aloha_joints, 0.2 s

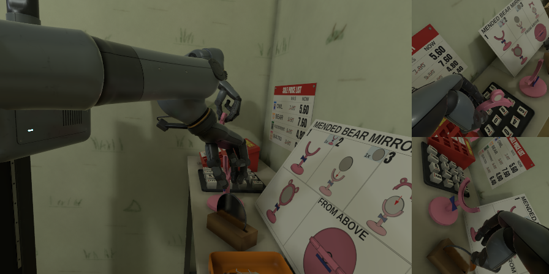R joints 74 52 -64 106 -123 59 -162, 552 20 126, 31 -16 -94, 61 79 7, 22, tips 17 28 124, 25 66 125, 6 66 124, -13 40 67. L joints 8 93 11 122 92 -79 37, 494 350 235, -19 -10 -98, -98 3 18, 5, tips 17 -35 122, 24 -57 124, 6 -57 124, -14 -43 56. Torso joints 614. Base. Camera 577 -504 309, -16 97 -17, 98 18 7
[0.146, 1.625, 0.188, 2.132, 1.612, -1.382, 0.641, 0.06, 0.017, -0.035, 0.122, 0.024, -0.057, 0.124, 0.006, -0.057, 0.124, -0.014, -0.043, 0.056, 1.298, 0.901, -1.124, 1.854, -2.145, 1.037, -2.827, 0.23, 0.017, 0.028, 0.124, 0.025, 0.066, 0.125, 0.006, 0.066, 0.124, -0.013, 0.040, 0.067, 0.614, 0.000, 0.000, 0.000]

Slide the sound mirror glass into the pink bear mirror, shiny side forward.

[0.146, 1.625, 0.187, 2.132, 1.611, -1.381, 0.641, 0.00, 0.022, -0.068, 0.106, 0.022, -0.039, 0.116, 0.006, -0.040, 0.115, -0.013, -0.043, 0.056, 1.298, 0.897, -1.126, 1.852, -2.147, 1.037, -2.825, 0.23, 0.017, 0.028, 0.124, 0.025, 0.066, 0.125, 0.006, 0.065, 0.124, -0.013, 0.040, 0.067, 0.614, 0.000, 0.000, 0.000]
